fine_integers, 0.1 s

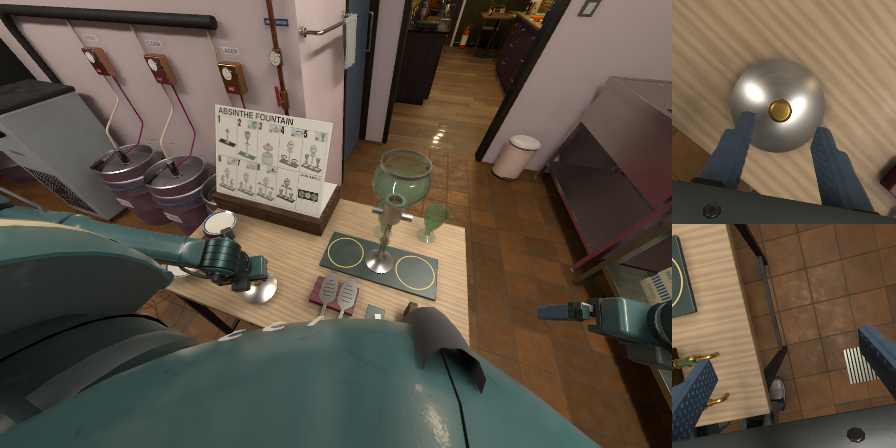R 363 -327 243, 34 1 -94, 1 -100 -1, 110. L 294 337 91, 25 15 -96, 50 -86 0, 45. Base. Head 20 49. Camera 103 27 642, 62 23 -75, 35 -94 0
36308,-32748,24319,-30846,-160,-5463,11000,29431,33674,9089,-29284,-7933,-4394,4478,0,0,0,3559,8503

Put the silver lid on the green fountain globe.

36309,-32753,24320,-30845,-160,-5463,11000,29339,33832,8815,-29301,-7984,-4359,4478,-2,0,0,3558,8501
